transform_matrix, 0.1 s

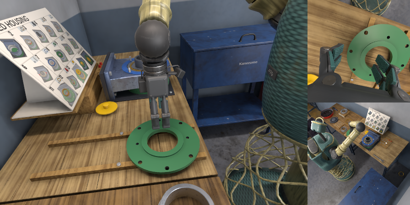R 547 107 915, 1 0 -100, -19 98 0, 88. Base. Camera 481 559 1266, 14 -82 -55, -99 -11 -9
matrix: -0.982 -0.191 0.009 0.547 -0.191 0.982 0.001 0.107 -0.009 -0.001 -1.000 0.915; gripper: 0.088
base: 0.000 0.000 0.000

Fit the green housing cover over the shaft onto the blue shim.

matrix: -0.981 -0.192 0.010 0.548 -0.192 0.981 -0.001 0.107 -0.010 -0.003 -1.000 0.903
